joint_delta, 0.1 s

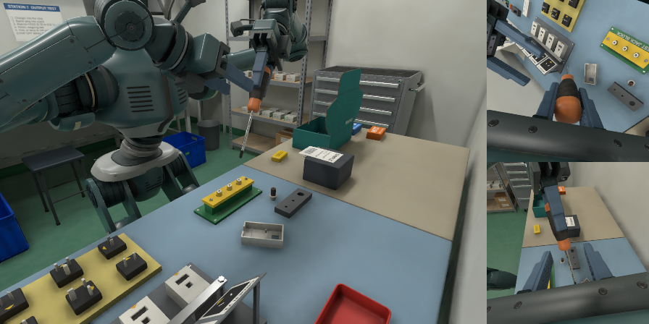R joints 87 47 -60 110 -64 59 -33, 434 -36 327, 12 86 -50, 98 -1 21, 50. L joints 109 45 -79 110 -67 68 -95, 425 48 314, 19 -61 -77, -20 74 -64, 30. Torso joints 344. Base. Camera 775 -405 413, -59 68 -43, 76 65 -1

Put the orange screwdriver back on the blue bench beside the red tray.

R500501500501500500502500 L473497526474523490397470 B500500500
